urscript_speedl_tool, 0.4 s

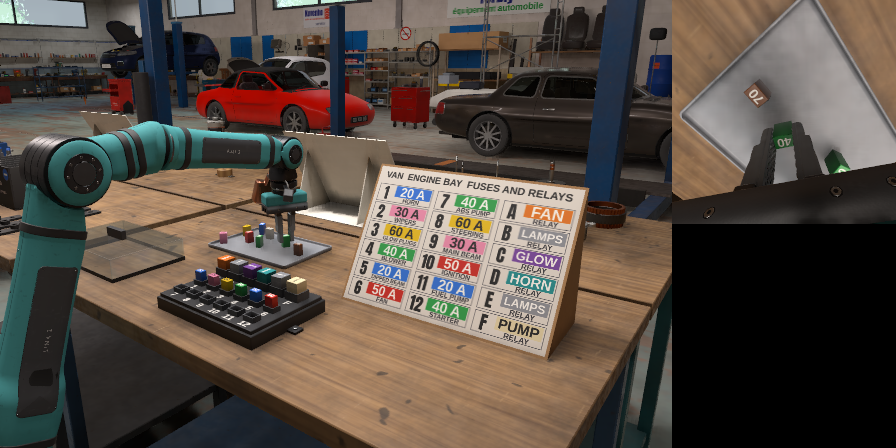R -136 440 1375, 0 100 0, -90 0 -44, 19. Base. Camera 483, 0 28 96, 100 1 0

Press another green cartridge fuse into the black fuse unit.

speedl(in_tool([0.112, 0.157, -0.145, 0.00, 0.00, 0.56]), a=5)
rq_move(255)
set_base([0.000, 0.000, 0.000])
